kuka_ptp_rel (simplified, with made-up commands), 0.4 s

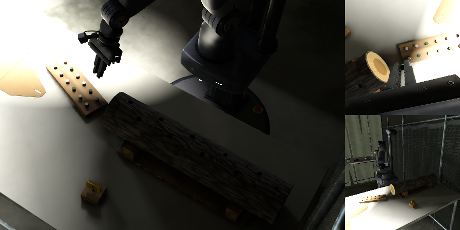R joints 23 23 85 3 52 -8, 524 -193 189, 33 -11 -94, -29 -96 1, 11. Torso joints 429. Base. Camera 1346 561 1519, -50 -28 -82, -55 84 5

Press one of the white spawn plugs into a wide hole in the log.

PTP_REL {A1 -10.53, A2 -3.02, A3 2.15, A4 -0.62, A5 0.59, A6 2.07}
GRIP(0.0)
